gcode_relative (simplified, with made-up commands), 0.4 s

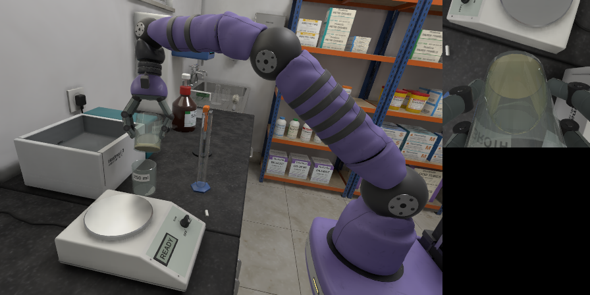R 635 -86 198, -10 29 -95, 95 31 0, 56, tips 19 -35 146, 18 36 146, -18 31 146, -18 -33 146. Camera 376 477 448, 10 -91 -41, -98 -16 11

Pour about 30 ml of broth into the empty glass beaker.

G91 G1 X2.4 Y37.5 Z-48.8 A6.2 B2.2 C-9.7 S41.0
